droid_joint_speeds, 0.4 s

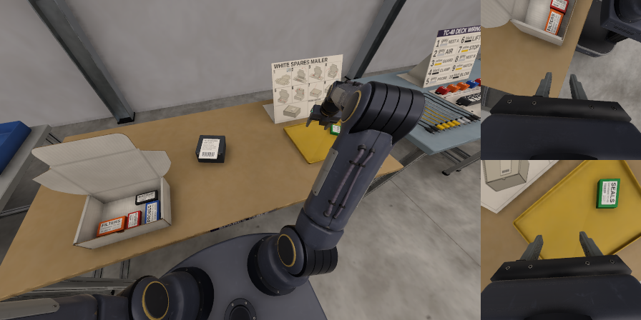R joints 11 24 -31 78 -1 47 -6, 498 -553 99, 31 -19 -93, -54 -84 0, 74. L joints 12 4 -49 79 7 95 -137, 254 515 197, 8 -33 -94, -97 -24 0, 36. Torso joints 371. Base. Head -18 52. Camera 43 -23 598, 58 -19 -79, -31 -95 0

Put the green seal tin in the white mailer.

[0.79, 0.53, 0.17, -1.11, 0.41, 0.48, -0.40, 0.33, 0.00, 0.00, 0.00, 0.00, 0.00, 0.00, 0.00, 0.67, 0.000, 0.000, 0.000, 0.000, 0.00, 0.00]
